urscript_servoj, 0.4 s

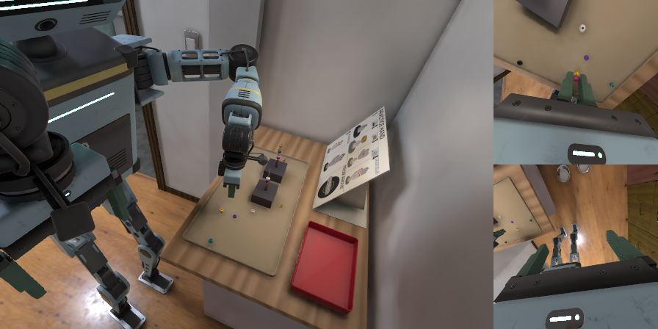R joints 121 42 -74 100 110 -115 64, 416 -221 402, 0 0 -100, 0 -100 0, 110. L joints 110 45 -112 114 88 -72 92, 411 199 102, 0 -2 -100, 40 -92 1, 13. Torso joints 497. Base. Camera 655 -287 710, -29 69 -66, 88 46 9
servoj([2.1121, 0.7411, -1.2829, 1.7480, 1.9215, -2.0067, 1.1209]) # right
rq_move(0) # right
servoj([1.9215, 0.7794, -1.9473, 1.9975, 1.5443, -1.2595, 1.6117]) # left
rq_move(226) # left
set_torso([0.497])
set_base([0.000, 0.000, 0.0000])

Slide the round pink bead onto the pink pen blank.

servoj([2.1112, 0.7408, -1.2836, 1.7475, 1.9207, -2.0064, 1.1203]) # right
servoj([2.0117, 0.8948, -1.8875, 1.8709, 1.6659, -1.3890, 1.3537]) # left
rq_move(233) # left
